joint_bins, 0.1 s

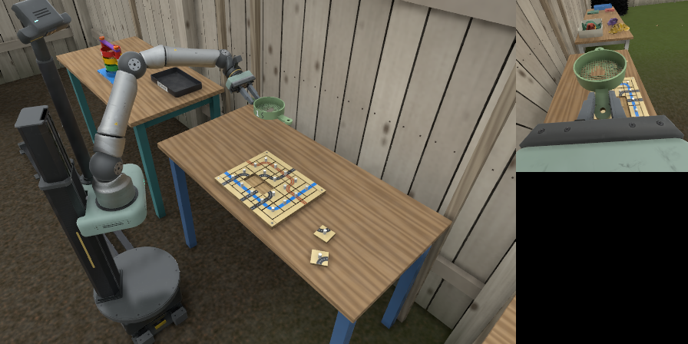R joints -55 36 -46 77 -38 70 -86, 636 80 1103, 38 -79 -48, -90 -43 0, 25. Torso joints 412. Base. Camera 296 -1169 1809, 21 74 -64, 96 -28 0

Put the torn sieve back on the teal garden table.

128 128 128 128 128 128 128 0 128 127 131 128
